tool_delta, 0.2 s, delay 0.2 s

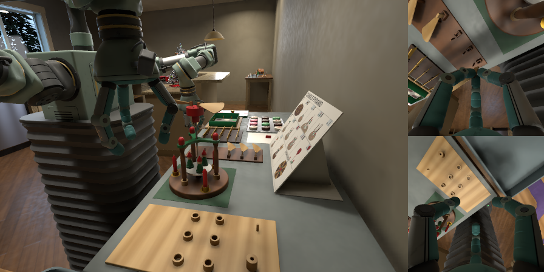R -116 115 333, 1 100 -2, -100 1 -8, 67, tips 0 -42 147, 36 21 146, -37 21 147. L -54 258 836, 6 98 17, -35 18 -92, 3, tips 0 12 146, 8 -4 146, -6 -4 145. Base. Camera 401, -1 33 94, 100 4 0

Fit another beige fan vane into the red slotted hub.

R500500500500500500501t500499500i501501500m500500500 L552528418499507539497t500500500i487502494m513501493 B500500500
